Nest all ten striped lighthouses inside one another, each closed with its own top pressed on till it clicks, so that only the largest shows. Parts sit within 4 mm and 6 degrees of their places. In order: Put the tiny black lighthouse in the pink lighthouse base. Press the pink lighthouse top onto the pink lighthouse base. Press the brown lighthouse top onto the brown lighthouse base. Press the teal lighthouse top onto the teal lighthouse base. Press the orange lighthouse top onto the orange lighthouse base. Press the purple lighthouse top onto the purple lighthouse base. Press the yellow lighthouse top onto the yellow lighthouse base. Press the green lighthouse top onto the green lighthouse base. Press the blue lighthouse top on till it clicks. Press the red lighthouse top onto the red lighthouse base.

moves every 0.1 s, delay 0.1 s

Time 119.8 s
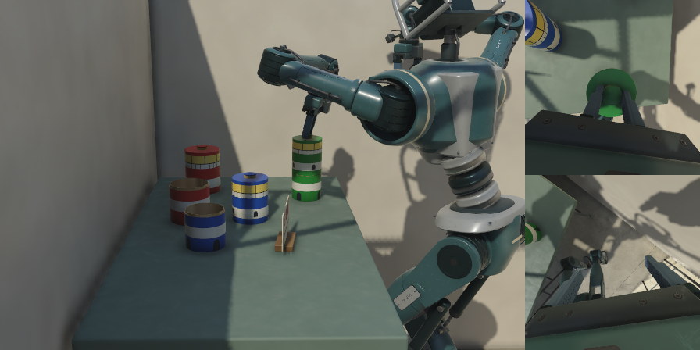C516 R622570777500600501567500574110e694525763 L536603726476597508530500596032e511544658

L500519499
L500517499
L500511499
L500503499
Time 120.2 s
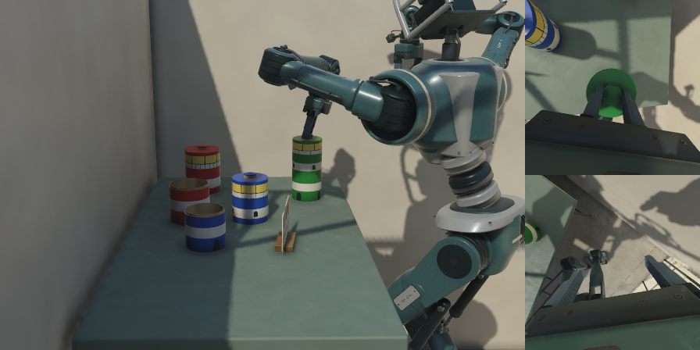C516 R622570777500600501567500574110e694525763 L536603727475596508529499596032e511544658

L500497499
L500493500
L500492500
hold
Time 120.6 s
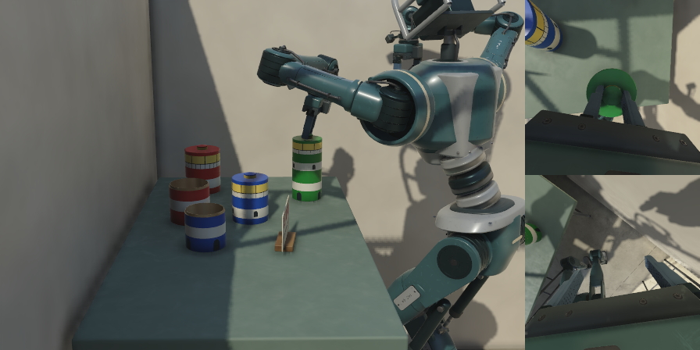C516 R621570778500600501567500574110e694525763 L535602726477597507530500596032e511543658

hold
hold
L500491500
L500483500
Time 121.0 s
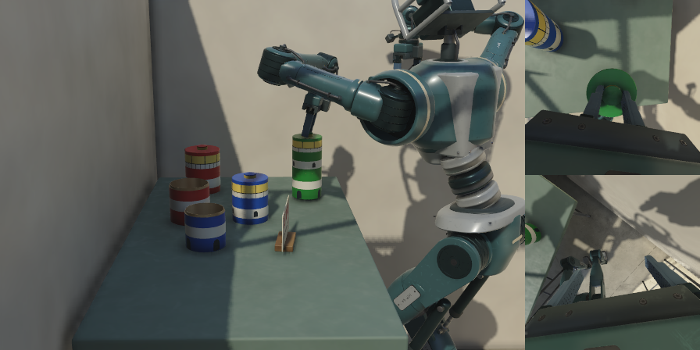C516 R621570778500600501567500574110e694525763 L535601726477597507530500595032e511543658

L497470497
L492459491
L483454483
L476458475e495483467
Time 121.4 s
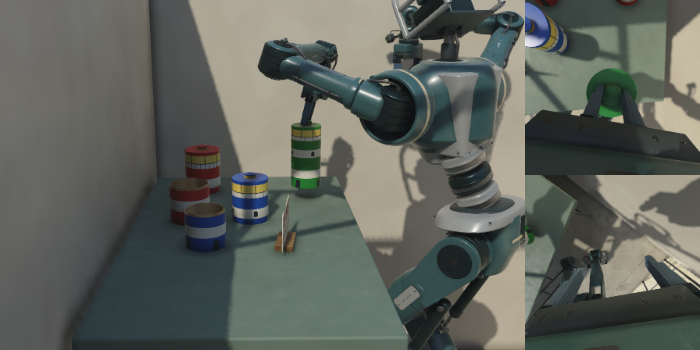C516 R621570778500600501567500574110e694525763 L533588724477597507530500595032e511537652

L471463470e493488462
L470466467e493492460
L468469465e494495459
L467471463
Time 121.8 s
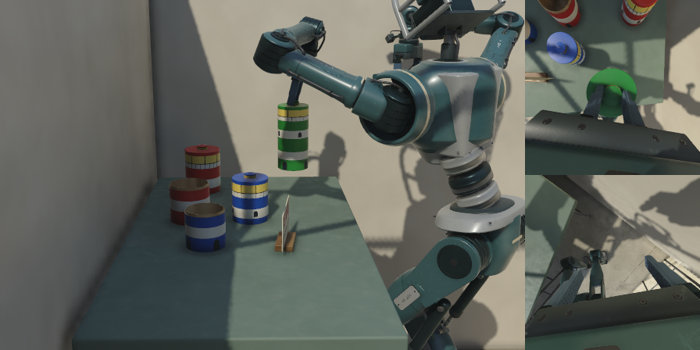C516 R621570778500600501567500574110e694525763 L521572711477597508530500595032e508533635

L467475461
L467480459
L466485458e502500455
L466489456e505501455
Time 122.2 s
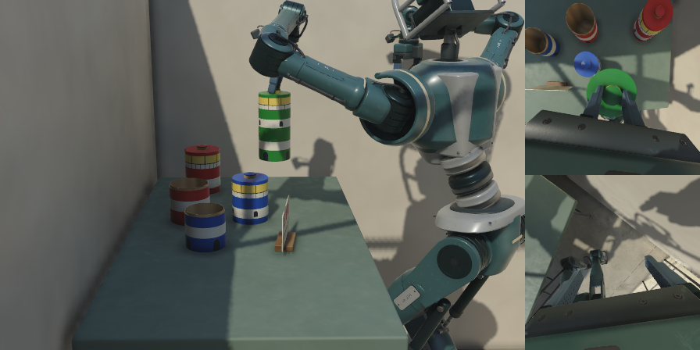C516 R621570778500600501567500574110e694525763 L507563694477597508530500595032e507534618

L467492455e504509458
L467496454e503516460
L468500454e504518462
L470503453e506520463
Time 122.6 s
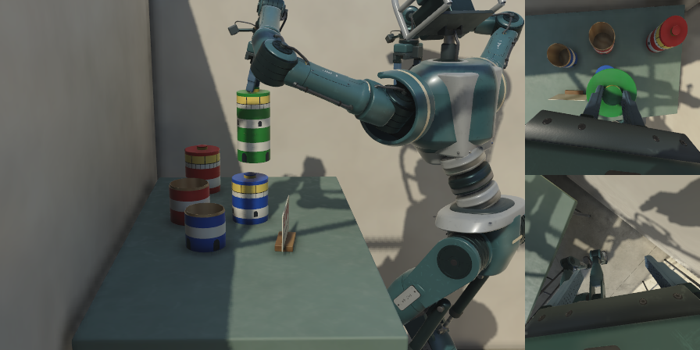C516 R621570778500600501567500574110e694525763 L492561675477597508530499595032e509539601

L471506452e508521465
L472508453e509521468
L473511452e510522470
L474513452e512522471
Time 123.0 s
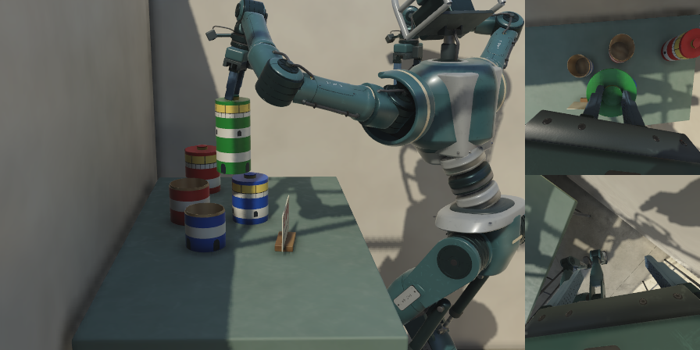C516 R621570778500600501567500574110e694525763 L479564655477597508530499595032e513549586

L476515453e513522473
L477515454e513519477
L480515459
L485514467
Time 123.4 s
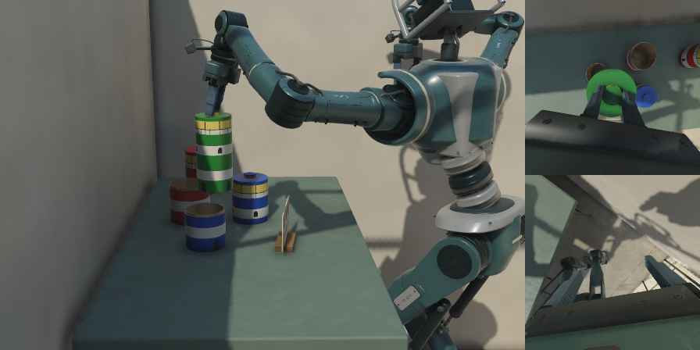C516 R621570778500600501567500574110e694526763 L469572635477597508530499595032e518557576

L491512480
L496509491
L499504497
hold
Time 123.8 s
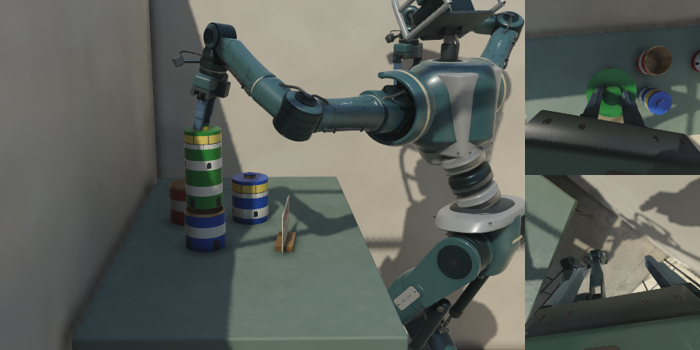C516 R621570778500600501567500574110e694525763 L465577628477597508530499595032e520560573

hold
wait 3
L501499501
hold
hold
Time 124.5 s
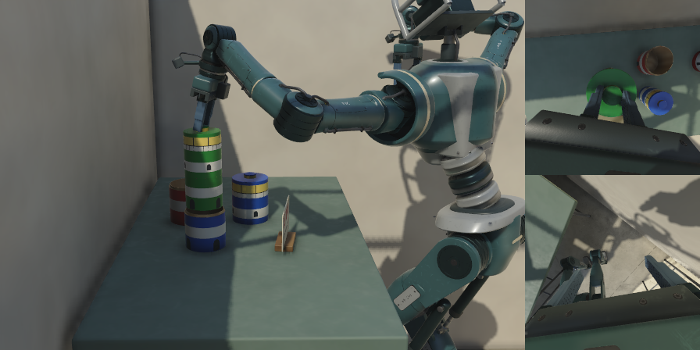C516 R621570778500600501567500574110e694525763 L465577628476597508530499595032e520560573

hold
L500501501
L500504501
L501508501
L501509500
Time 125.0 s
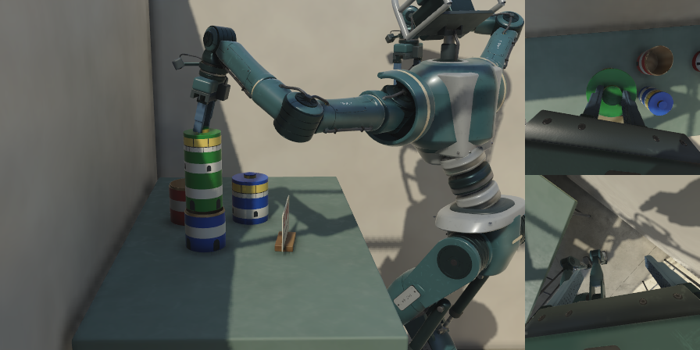C516 R621570778500600501567500574110e694525763 L465579628476597508530499595032e520561573

L501506500
hold
hold
hold
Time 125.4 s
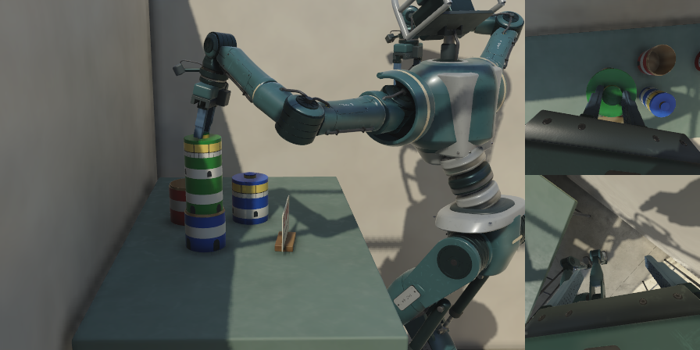C516 R621570778500600501567500574110e694525763 L465581628476597508530499595032e521562572

L500511500
L500524500
L501530499
L501529499
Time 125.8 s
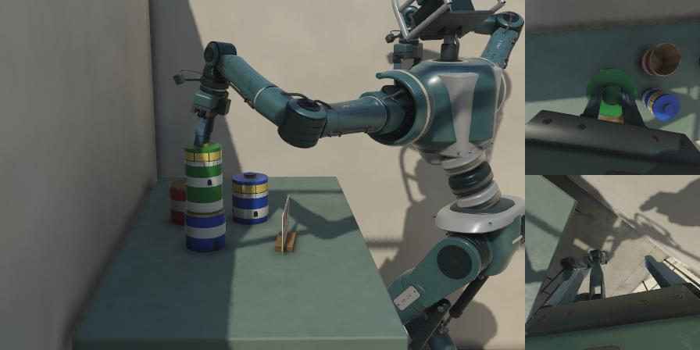C516 R621570778500600501567500574110e694525763 L465590628476597508530499595032e523564570

L501529500
L500528500
L500519500
L501510499
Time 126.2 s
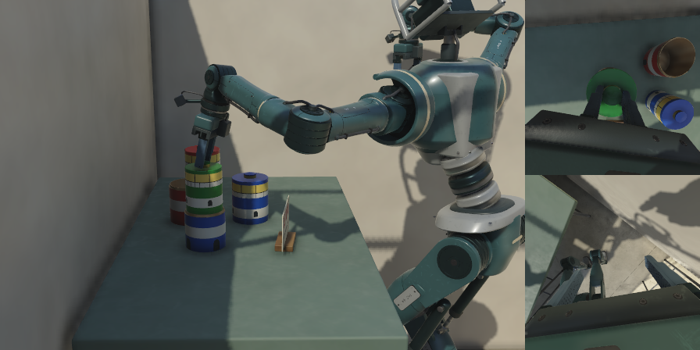C516 R621570778500600501567500574110e694525763 L465601628476597508530499595032e525566568

L501503500
L500502500500500500516
hold
hold
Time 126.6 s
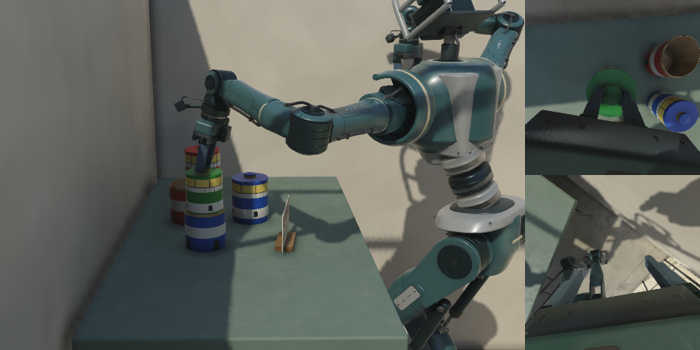C516 R621570778500600501567500574110e694525763 L465602628476597508530499595042e525566568

hold
hold
hold
L501492501
L501482505
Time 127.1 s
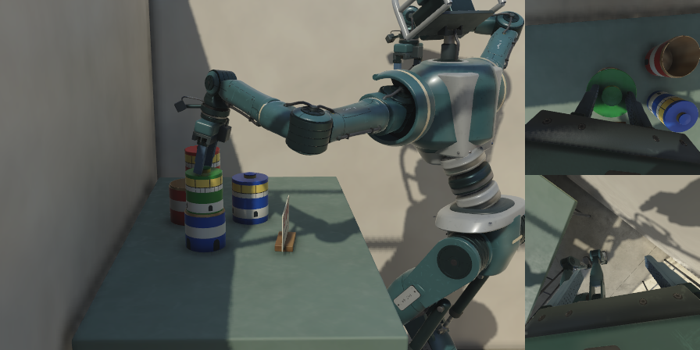C516 R621570778500600501567500574110e694525763 L465601628477597508530499595048e525566568

L502471519
L503469532
L504481539
L505497538
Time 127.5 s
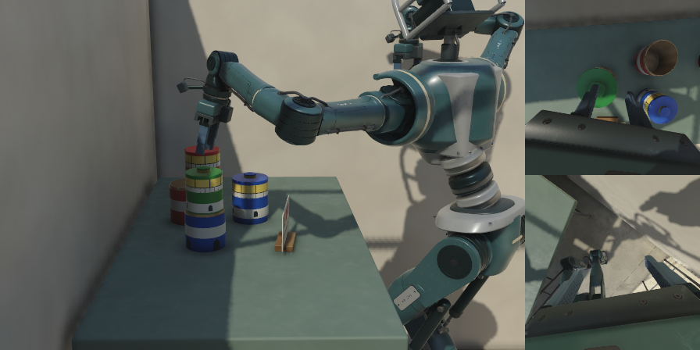C516 R621570778500600501567500574110e694525763 L467590640476597508530499595048e518561575

L504507528
L502508516
L501505506
hold
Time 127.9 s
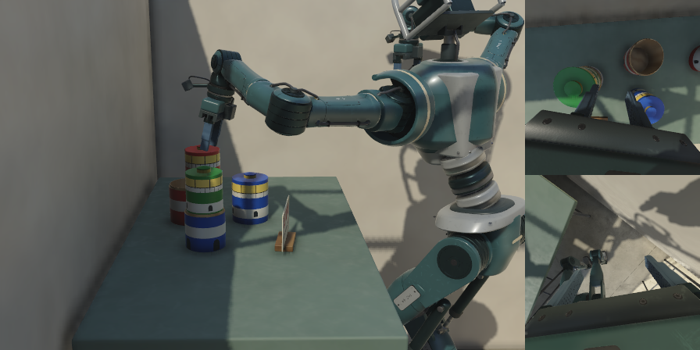C516 R621570778500600501567500574110e694525763 L468593648477597508530499595048e515559580

hold
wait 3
L499500500
hold
hold
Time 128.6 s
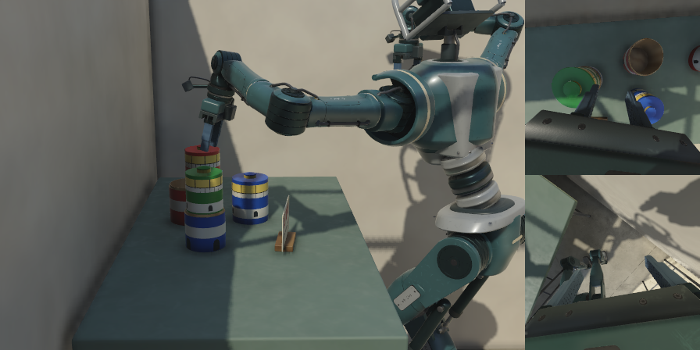C516 R621570778500600501567500574110e694525763 L468593648477597508530499595048e515559580

hold
B500501503
B499503513
B498505527
B497508541
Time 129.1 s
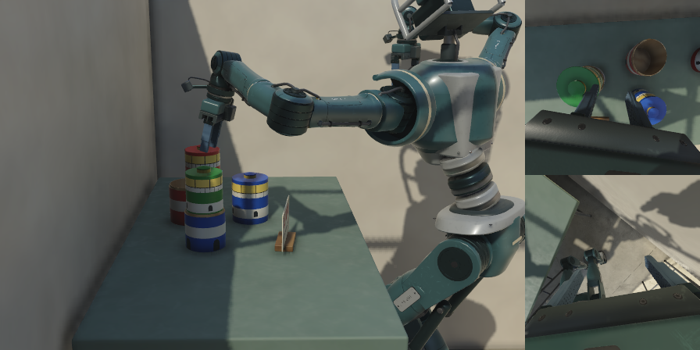C516 R617570777500600501564500577110e690525765 L468593641476597507526499596048e518559574

B496511552
B495513563
B495514570
B494514574
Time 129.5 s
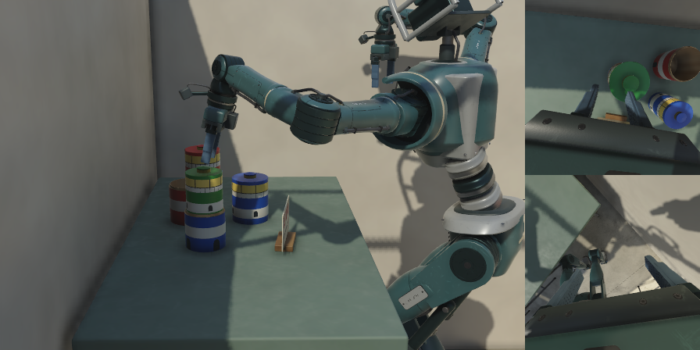C516 R594570768500600501550500587110e668525769 L471593608475597503509499600048e532559551

B494515576
B494515575
B495514570
B495513564
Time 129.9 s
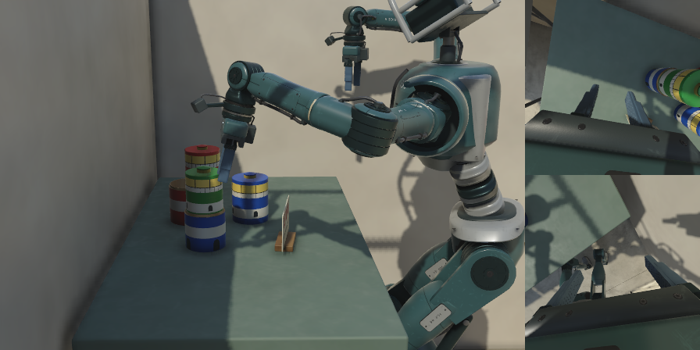C516 R568570751500600501530499596110e641525769 L484593569475597498487499599048e556559527

B496511554
B497508542
B498505529
B499503515
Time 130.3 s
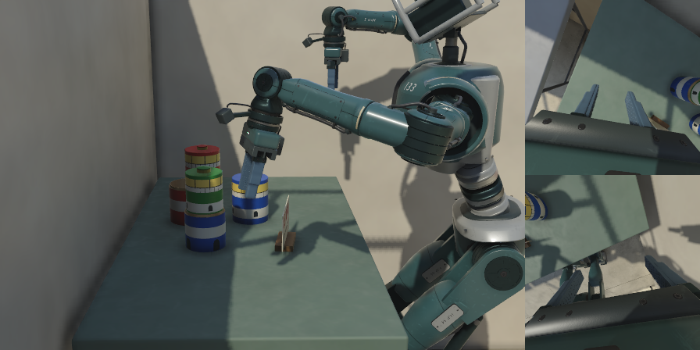C516 R555570739500600501517499599110e625525766 L496593547476597495474499597048e572559515

B500502508
B501503514
B502505527
B502509542
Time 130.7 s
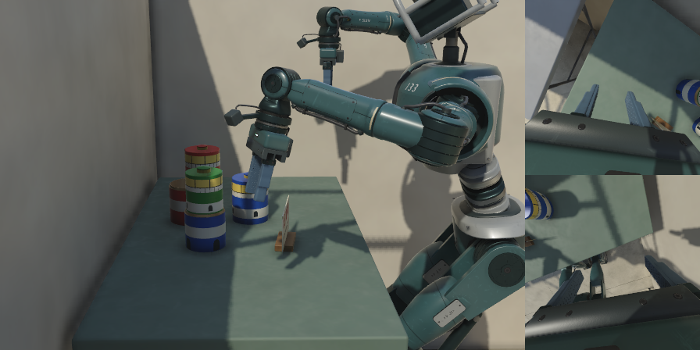C516 R550570735500600500512500599110e618525765 L500593540476597493469499595048e578559512

B502511554
B503513564
B503515570
B503516575
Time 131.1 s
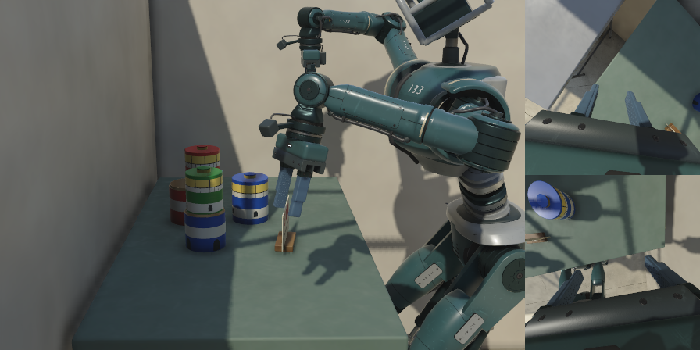C516 R533570715500600500494500600110e594525757 L518593514478597489453499588048e600559500

B503516576
B503515574
B503514570
B503513564
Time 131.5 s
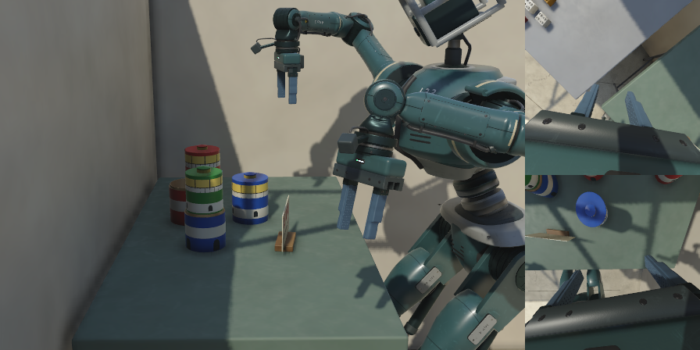C516 R517570687500600500472499596110e567525741 L546593488481597484435499576048e629559492

B503511554
B502509543
B501506529
B501503515
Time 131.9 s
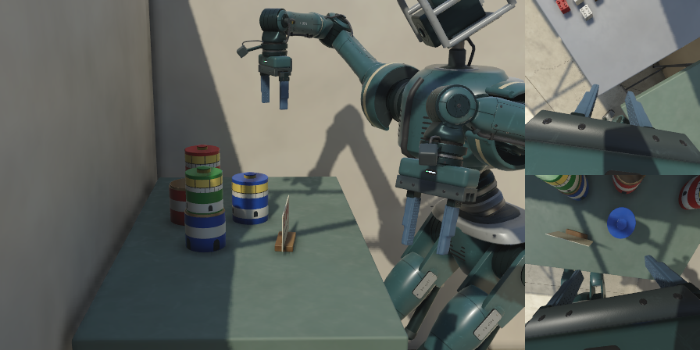C516 R510570669500600501460499592110e553525729 L566593475483597482425499566048e647559491

hold
hold
hold
hold
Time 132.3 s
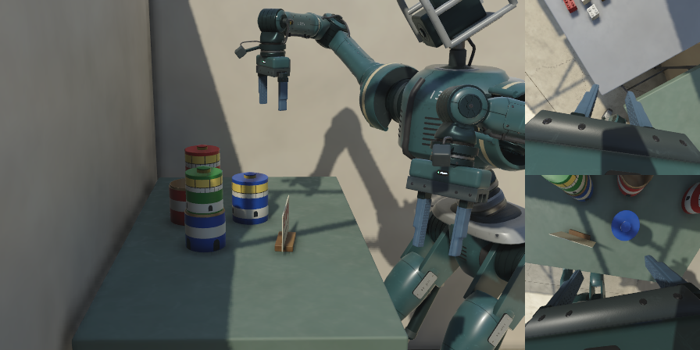C516 R510570668499600500459500591110e552525729 L566593475483597482425499566048e648559491

hold
hold
R497507502500500500460
R494516504500500500460
R489529507499501502460
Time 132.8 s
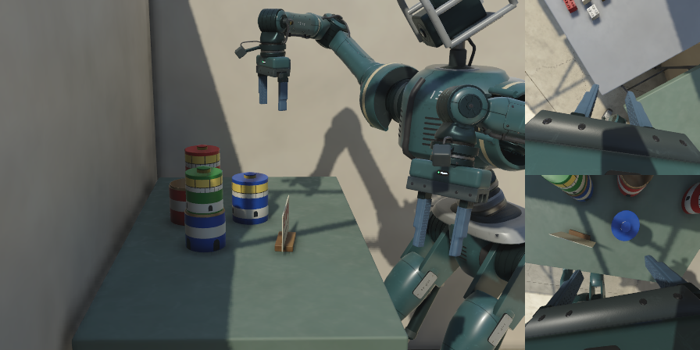C516 R509572668499600500459499591106e552527729 L567593475483597482425499566048e648559491

R484539509499503504460
R481546510498504506460
R481548510498505507465
R481547510497506508500
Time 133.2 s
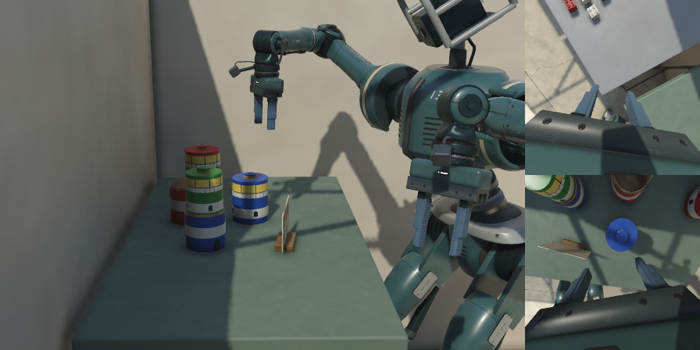C516 R502589672493600498463499593070e550538734 L566593475483597482425499566048e648559491

R481546510497506508500
R484541508497505508500
R488533506498505507500
R492522504498504506500
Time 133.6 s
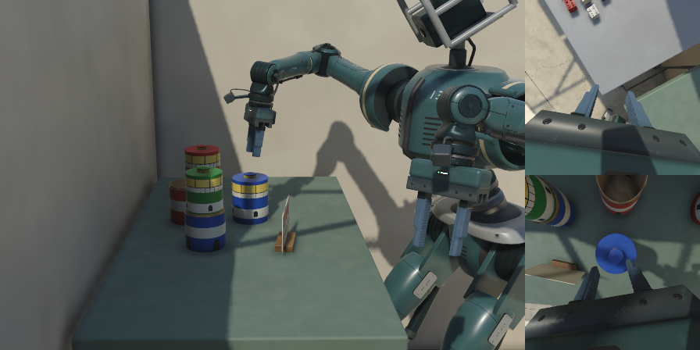C516 R494607676482598495472500596048e550552739 L566593475483597482425499566048e648559491

R496513502499504505500
R498506500499502503500
hold
hold
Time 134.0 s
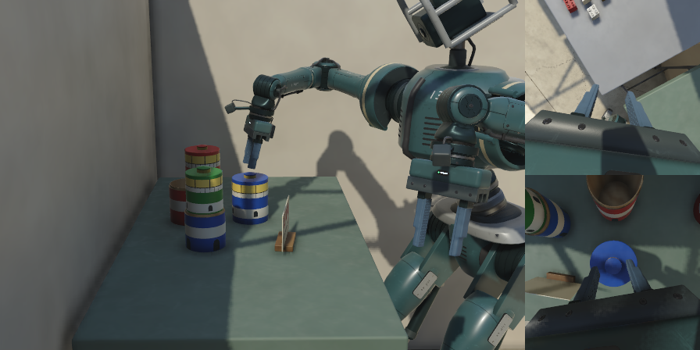C516 R492612677476597494476500597048e551560740 L566593475483597482425499566048e648559491

hold
hold
R500511500
R500521500
R501520500
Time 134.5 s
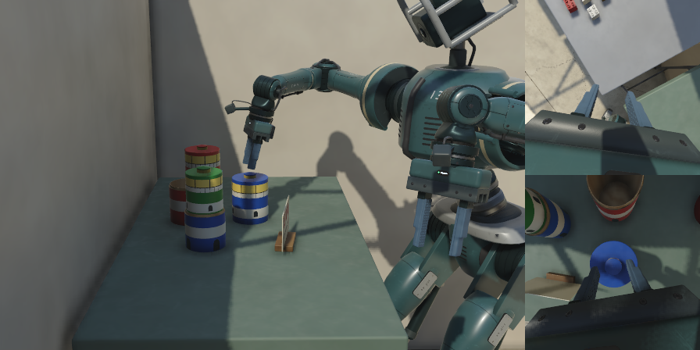C516 R492615677476597494476500597048e550560740 L567593475483597482425499566048e648559491

R500511500
R500504499
hold
hold
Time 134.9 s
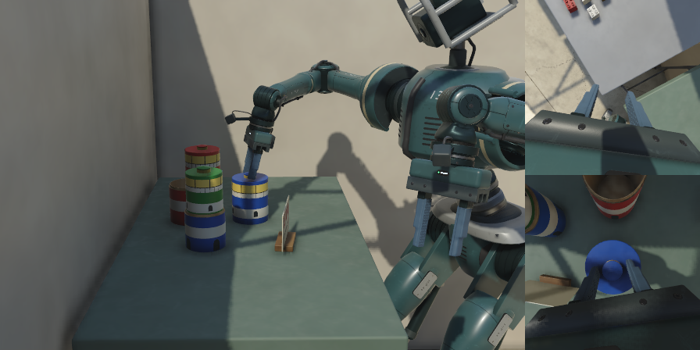C516 R492619676476597494476500597048e550560740 L566593475483597482425499566048e648559491

R500500500500500501460
R500500500500500501460
R500500500500500500460
hold
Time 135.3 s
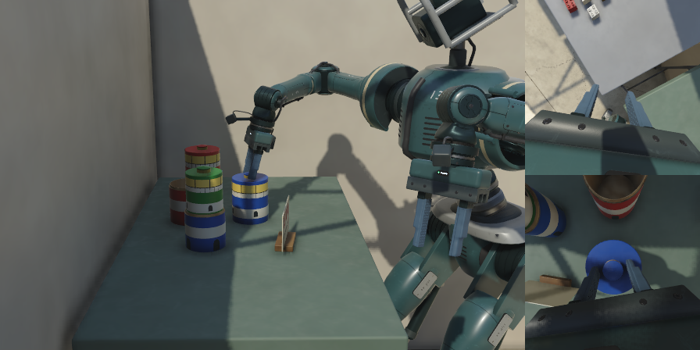C516 R492619676475597494476500597048e550561740 L566593475483597482425499566048e648559491

R500500501500500500460
R500500500500500500462
hold
hold
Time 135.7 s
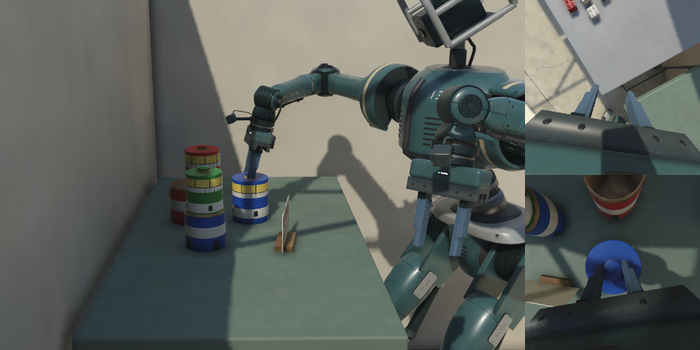C516 R492619677475597494476499597033e550560740 L566593475483597482425499566048e648559491

hold
hold
R500492500
R500482499
